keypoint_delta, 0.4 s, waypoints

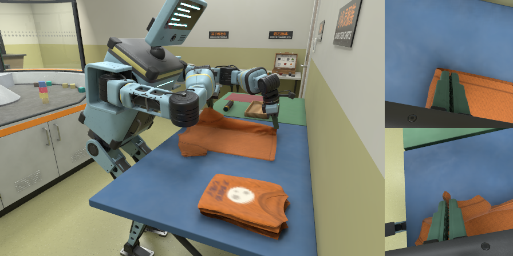R 92 314 1166, 22 80 55, 94 -2 -35, 4. L 388 382 1041, 30 95 7, -34 17 -92, 2. Base. Camera 439, 0 35 94, 100 0 0

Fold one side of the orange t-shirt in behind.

R480505452503487515511487512 L491501478505499509507494517 B500500500
